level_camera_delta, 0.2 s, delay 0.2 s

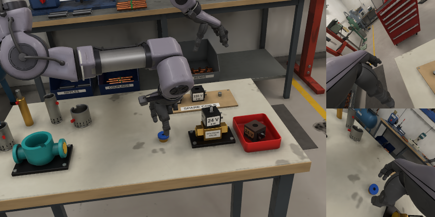R -45 532 751, 0 100 0, -32 0 95, 58, tips 15 10 124, 24 83 125, 5 83 125, -11 40 66, -27 37 60. L 138 455 1118, 0 100 0, -95 0 -30, 96, tips 15 12 123, 26 -105 124, 5 -106 125, -16 -106 122, -40 -102 103. Camera 589, -4 54 84, 100 8 0

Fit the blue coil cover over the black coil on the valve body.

R501528501500500500489t500505500i499494500m500495500r500500500l500500500 L500500500500500500500
